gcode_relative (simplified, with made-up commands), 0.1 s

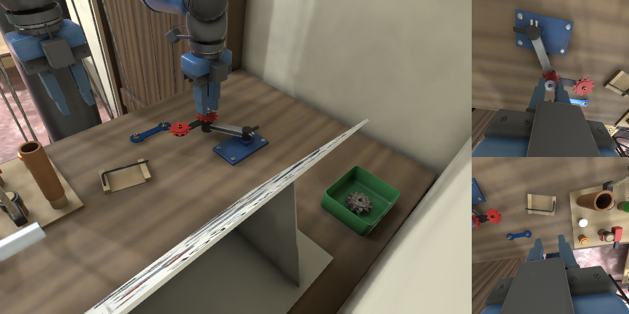R 304 -70 977, 8 6 -99, 1 -100 -6, 33. L 368 173 904, 0 0 -100, 2 -100 0, 23. Base. Camera 808 -184 1276, -51 53 -68, 68 73 6

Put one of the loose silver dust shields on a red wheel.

T2 G91 G1 X-0.8 Y0.1 Z-1.8 A0.0 B0.0 C0.0 S0.0
